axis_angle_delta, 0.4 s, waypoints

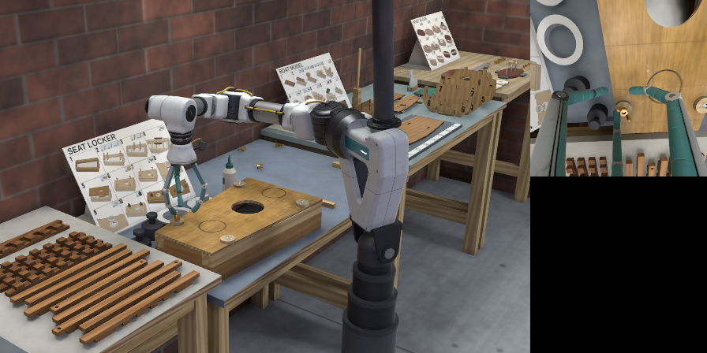R 464 -313 131, 0 0 -100, 5 100 0, 48, tips 0 -30 199, 26 15 199, -29 12 200. Base. Camera 995 1454 971, -38 -85 -37, -91 40 1

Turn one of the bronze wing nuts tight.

position: -1.5 1.6 0.1; rotation: 0.01 0.02 -1.00 22.8; gripper: 4.3; thumb: 0.0 0.0 0.0; index: 0.0 0.0 0.0; middle: 0.9 0.0 -0.1
base: 0.0 0.0 0.0
